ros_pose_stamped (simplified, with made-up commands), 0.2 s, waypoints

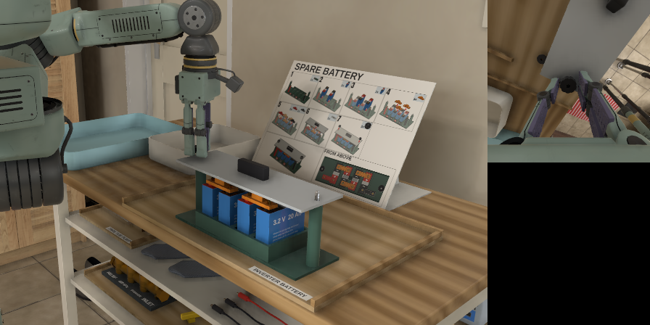R 588 19 157, 0 0 -100, -89 -46 0, 34. Base. Camera -85 -820 471, 65 69 -31, 73 -68 2
pose: {position: {x: 0.5883, y: 0.0187, z: 0.1568}, orientation: {x: 0.853, y: -0.522, z: 0.000, w: 0.002}}
gripper: {position: 0.0339}
base: {forward: 0.0000, left: 0.0000, turn_left: 0.000}

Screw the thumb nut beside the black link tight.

pose: {position: {x: 0.5887, y: 0.0187, z: 0.1569}, orientation: {x: 0.954, y: -0.299, z: 0.000, w: 0.002}}
base: {forward: -0.0001, left: 0.0001, turn_left: 0.000}
